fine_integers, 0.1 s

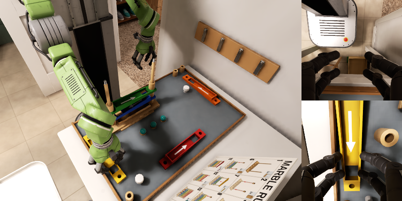R 477 -227 794, 2 -1 -100, -7 100 -1, 30, tips 19 -24 146, 18 22 146, -18 19 145, -18 -21 145. L 133 186 817, -9 -1 -100, 0 100 -1, 44, tips 18 30 147, 18 -30 147, -18 -30 147, -18 30 146. Base. Camera 751 -305 1446, -48 44 -76, 62 78 6
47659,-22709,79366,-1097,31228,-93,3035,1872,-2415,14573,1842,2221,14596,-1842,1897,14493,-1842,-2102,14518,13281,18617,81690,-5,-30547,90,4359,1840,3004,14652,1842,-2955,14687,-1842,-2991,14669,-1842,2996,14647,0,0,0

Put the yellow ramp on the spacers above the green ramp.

47765,-22622,81796,-691,31410,20,611,1872,-115,13673,1842,-984,13092,-1842,-1203,12979,-1842,1182,13006,13453,18578,81705,-3,-30529,83,4328,1840,2955,14649,1842,-2965,14681,-1842,-2953,14663,-1842,2952,14643,15,-5,-2
